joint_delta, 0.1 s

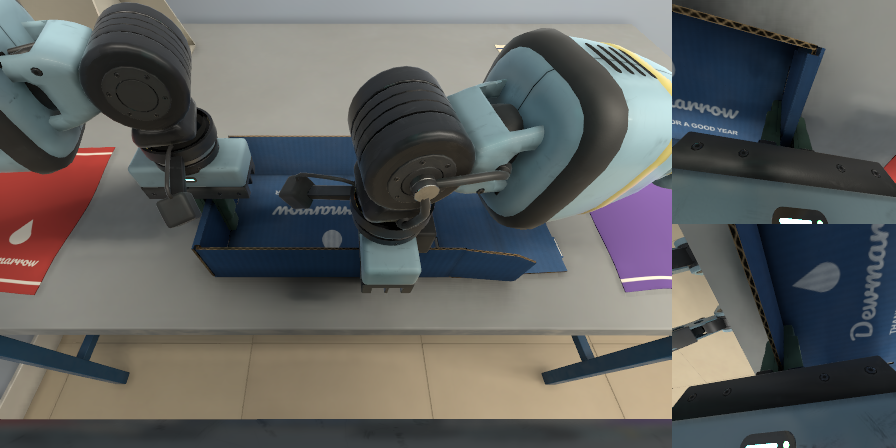R joints 123 23 -85 122 -91 95 9, 392 -47 15, 1 0 -100, 100 0 1, 2. L joints 131 40 -93 116 94 -89 76, 465 150 23, 1 0 -100, 0 100 0, 9. Torso joints 256. Base. Head 0 56. Camera 228 0 364, 56 0 -83, 0 -100 0

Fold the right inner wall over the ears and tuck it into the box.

R497502499500500498497498 L492502493500488508499498 B500500500
